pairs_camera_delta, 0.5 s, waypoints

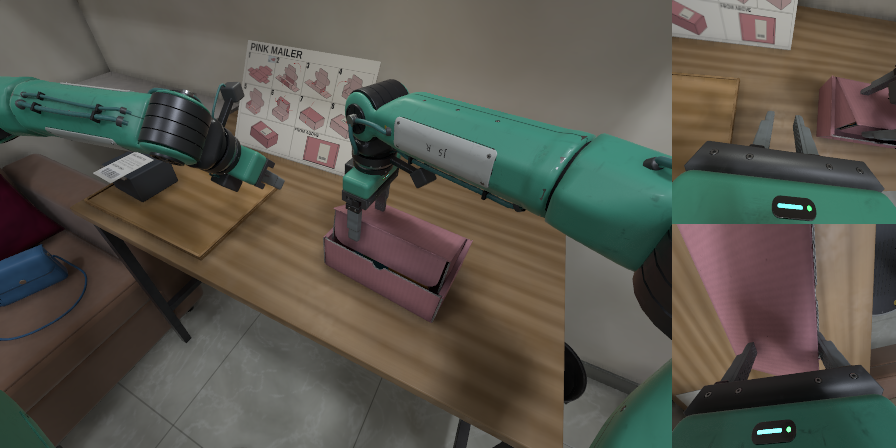R 60 -10 583, 1 71 71, -57 58 -58, 85. L -124 -84 584, 37 17 91, 82 39 -41, 29. Base. Camera 523, 0 -71 -70

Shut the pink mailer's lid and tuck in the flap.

R: position x=-10 y=+24 z=+3 rotation rx=-0.8 ry=-0.5 rz=+0.4 grip=+12 | L: position x=+0 y=+2 z=+1 rotation rx=+0.1 ry=-0.1 rz=+0.1 grip=+2 | base forward=+0 left=+0 turn_left=+0.0
